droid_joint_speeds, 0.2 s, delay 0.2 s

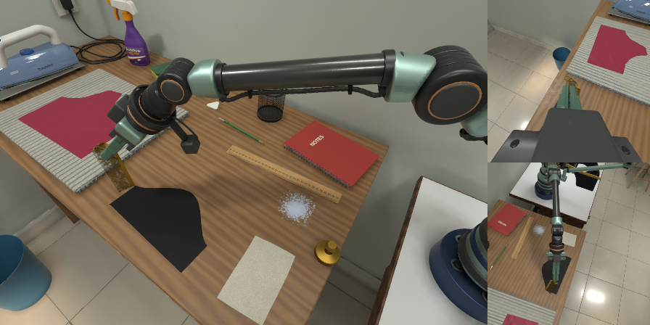R joints -23 61 41 34 4, 681 294 959, 65 28 -71, 35 -93 -5, 2. Camera 287 435 1304, 38 -56 -73, -82 -58 2

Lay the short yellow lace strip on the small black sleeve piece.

[-0.10, -0.04, 0.16, 0.44, 0.43, 0.96]
